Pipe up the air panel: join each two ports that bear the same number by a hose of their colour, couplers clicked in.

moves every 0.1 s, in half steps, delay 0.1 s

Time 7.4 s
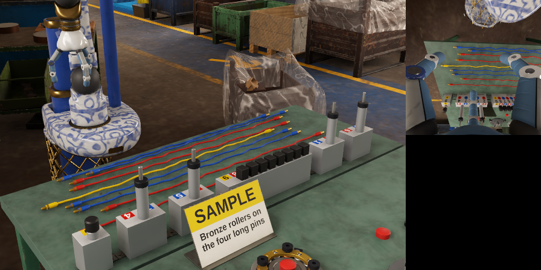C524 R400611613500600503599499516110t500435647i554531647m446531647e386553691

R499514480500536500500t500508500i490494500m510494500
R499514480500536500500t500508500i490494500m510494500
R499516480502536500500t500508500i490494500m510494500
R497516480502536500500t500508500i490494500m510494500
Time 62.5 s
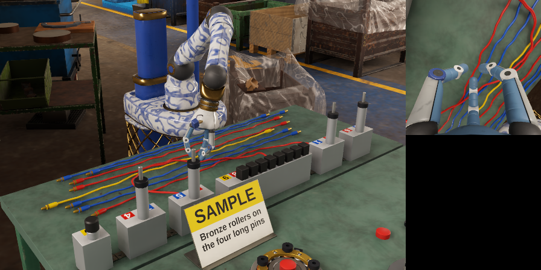C524 R494671598479597484439500580024t500480647i517510646m483510647e511581682

B500446501
B500444500
B500443500
B500444501
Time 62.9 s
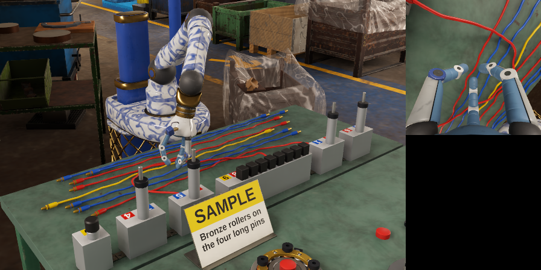C524 R476671584479597484439500579024t500480647i517510646m483510647e492581668

B500446501
B500450501
B500454501
B500460501
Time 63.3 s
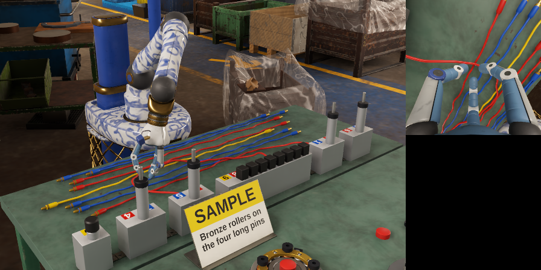C524 R455671568480597484439500579024t500480647i517510646m483510647e473581654

B500467500
B500475500
B500483500
B500492500
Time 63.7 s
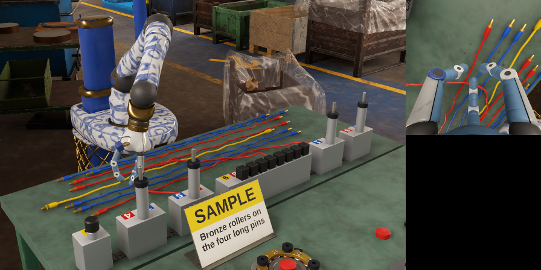C524 R443671559480597484439500579024t500480647i517510646m483510647e461581644

hold
hold
hold
hold
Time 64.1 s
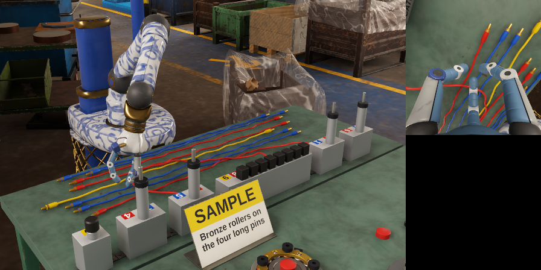C524 R442671558480597484439500579024t500480647i517510646m483510647e460581643

R487510492500498500500
R471522484500494500500
R458534476500492500500
R454544472500490500500
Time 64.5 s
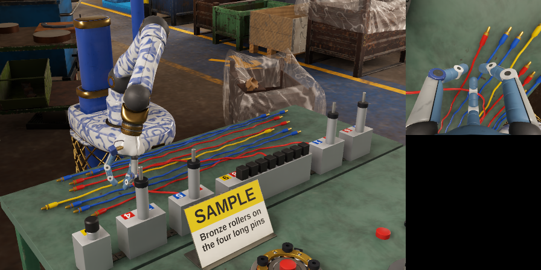C524 R440672556480597484438500578024t500480647i517510646m483510647e458582641

R460550475500490500500
R471552482500492500500
R484542490
R495530497498498500500
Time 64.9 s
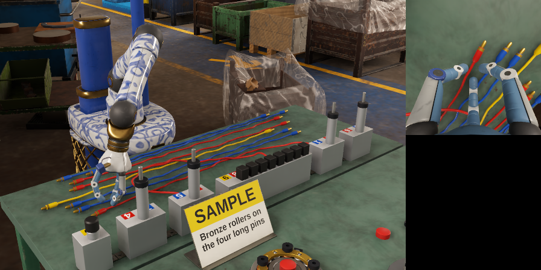C524 R431682551481597483433500574024t500480647i517510646m483510647e454587633

R498516500
hold
Rm496502502
Rm494502503
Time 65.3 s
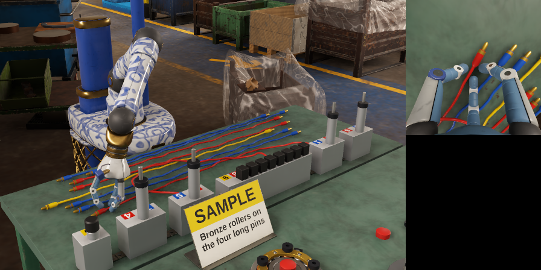C524 R430687550481597482432500573020t500480647i517510646m487508644e454589632

Rt500503500i498499500m497501503
Rt500505500i496498500m500499502
R500508498t500505500
R500510498t500505500i496497500m500499502
R500512500t500505500i496497500m500499502
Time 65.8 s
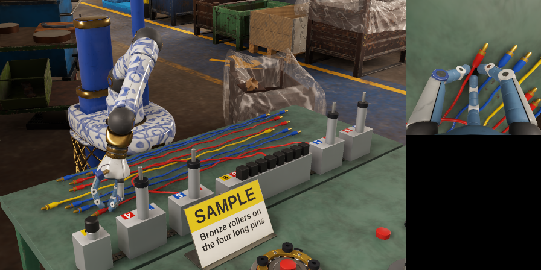C524 R430687550481597482432500573014t500485646i515509646m489507645e454589632

Ri496497500m500499502
Rt500505500i496497500m501498502
Rt500506500i496497500m501498501
Ri495497500m502498501
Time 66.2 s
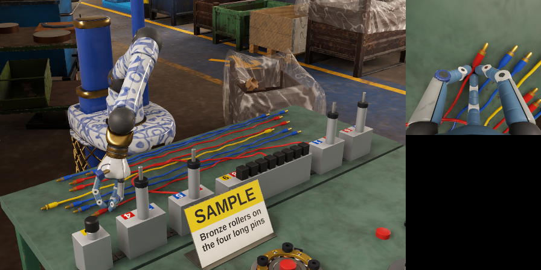C524 R430687550481596481432501573007t500487647i510506647m491506646e454589632

R496514503t500503499i495497500m503497501
Ri495496499m499499500
Ri494496499
R498512500i494496499
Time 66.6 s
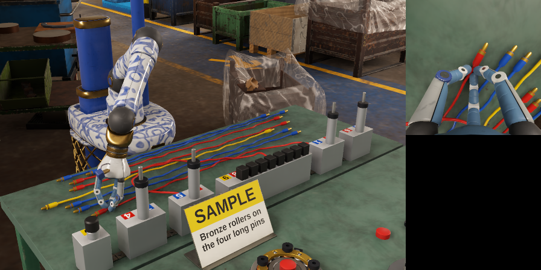C524 R430687550481596481432501573004t500487648i507505648m493506647e454588632

R496502503t500512494i487492491m511492493
R498490502t500529482i469481470m530481475
R502468502t500541466i458475444m542475450
R508450501t500537470i460476451m537477458
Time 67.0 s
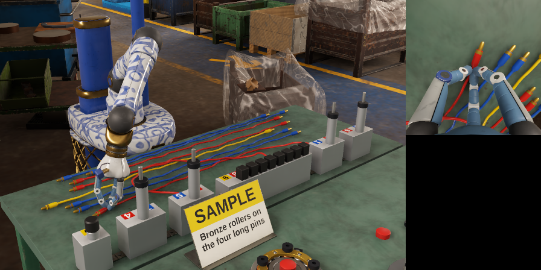C524 R429687550481597482432500573000t500489647i505504648m495504645e454588632

R512450502t500532476i464478461m532480468
R514460502t500527482i469481470m527483476
R510476501t500524486i473484476m523486482
hold
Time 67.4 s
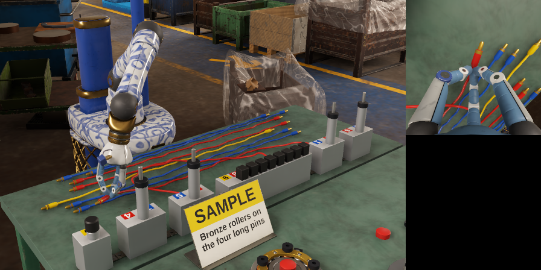C524 R432676550481596482432500573000t500489647i505504648m496504644e455584636

hold
R500500500t500524485m523485481
R500498502
R514488514500490498500
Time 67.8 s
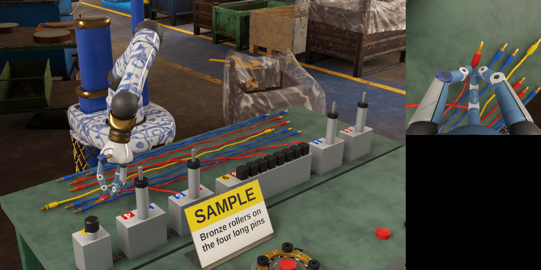C524 R432676550481596482432500573000t500489647i505504648m496504644e455584636

R533476530500478498500
R547466544500472498500
R552464553499468496500t500525484i472483474m524484480
R557468557499466496500
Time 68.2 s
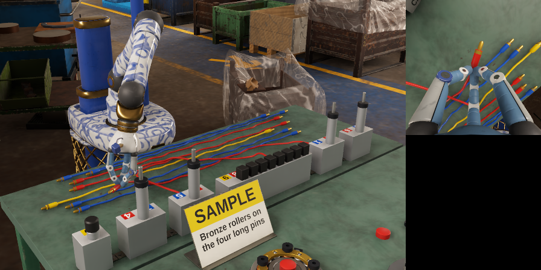C524 R439671556485597479422501563000t500489647i505504648m496504644e455577643

R559472556499466496500t500529480i467480467m528482474
R561478558501466496500t500533476i463478460m532479467
R559482558502466498500t500536471i460476453m536478460
R561488560501466496500t500539466i458475445m538476453
